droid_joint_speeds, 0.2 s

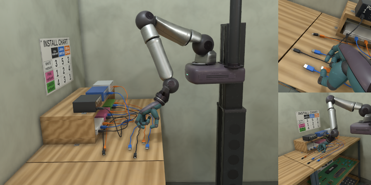R joints -19 67 32 120 30 -56 1, 372 333 69, 1 40 -92, 100 -2 0, 11, tips 17 28 106, 18 66 108, 6 43 74, -10 40 66, -21 39 59. Torso joints 847. Base. Camera 341 1432 496, 5 -97 -22, -100 -4 -5

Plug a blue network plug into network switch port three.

[-0.03, 0.19, -0.11, -0.12, -0.23, 0.03, 0.02, 0.88, 0.000, 0.000, 0.000, 0.000, 0.000, 0.000, 0.000, 0.000, 0.000, 0.000, 0.000, 0.000, 0.000, 0.000, 0.000, -0.004, 0.000, 0.000, 0.00]
